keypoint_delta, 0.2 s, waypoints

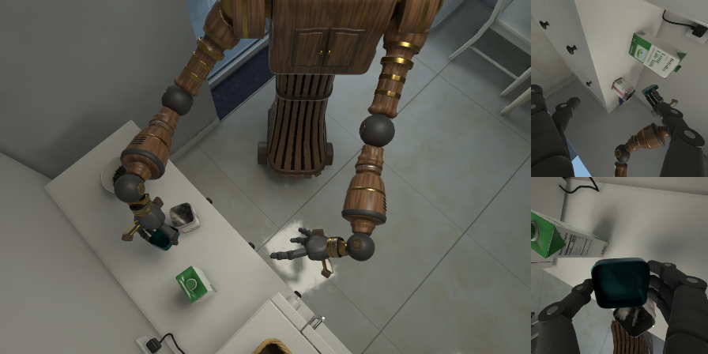R -323 1072 168, 16 90 -40, -88 32 35, 75, tips 0 -44 145, 23 47 146, 0 48 147, -23 47 147. L 59 1074 134, -85 53 6, -49 -75 -45, 114, tips 0 66 145, 23 -102 129, 0 -65 147, -23 -102 129. Camera 1249, 0 95 32, 100 0 0

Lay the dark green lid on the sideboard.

R460513501476520523502500523t500542486i500473496m500474497r500474497 L500500500497496498502503502t500500500i500500500m500500500r500500500
